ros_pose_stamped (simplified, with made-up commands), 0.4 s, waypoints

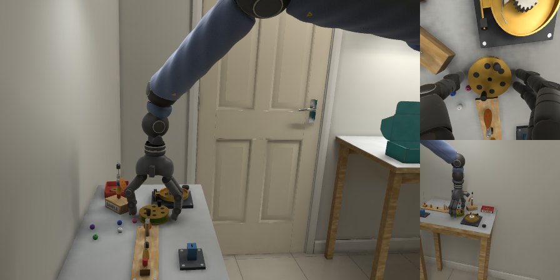R 758 -630 27, 0 1 -100, -90 43 0, 104, tips 0 -64 176, 15 62 178, -15 62 178. Base. Camera 1007 336 505, -39 -89 -25, -92 39 5
pose: {position: {x: 0.7580, y: -0.6295, z: 0.0267}, orientation: {x: -0.536, y: 0.844, z: 0.002, w: 0.004}}
gripper: {position: 0.1040}
thumb: {thumb_x: 0.0000, thumb_y: -0.0643, thumb_z: 0.1763}
index: {index_x: 0.0152, index_y: 0.0619, index_z: 0.1778}
middle: {middle_x: -0.0152, middle_y: 0.0623, middle_z: 0.1779}
base: {forward: 0.0000, left: 0.0000, turn_left: 0.000}

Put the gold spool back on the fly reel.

pose: {position: {x: 0.7582, y: -0.6299, z: 0.0215}, orientation: {x: -0.536, y: 0.844, z: 0.002, w: 0.003}}
gripper: {position: 0.0977}
thumb: {thumb_x: 0.0000, thumb_y: -0.0583, thumb_z: 0.1763}
index: {index_x: 0.0152, index_y: 0.0569, index_z: 0.1778}
middle: {middle_x: -0.0152, middle_y: 0.0573, middle_z: 0.1779}
